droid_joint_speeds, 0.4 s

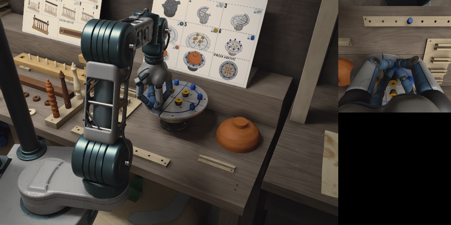R joints 5 -82 13 100 0 67 -35, 304 349 130, 0 0 -100, -38 92 0, 12, tips 0 -15 157, 16 0 157, 0 16 156, -15 0 157. Torso joints 572. Base. Camera 424 -576 786, -6 80 -60, 100 8 0

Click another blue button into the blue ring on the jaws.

[-0.01, 0.00, -0.01, -0.01, 0.00, 0.01, 0.00, 1.00, 0.000, -0.024, 0.014, 0.037, 0.000, 0.024, 0.000, 0.034, 0.022, -0.036, 0.000, 0.025, 0.000, 0.000, 0.000, 0.000]
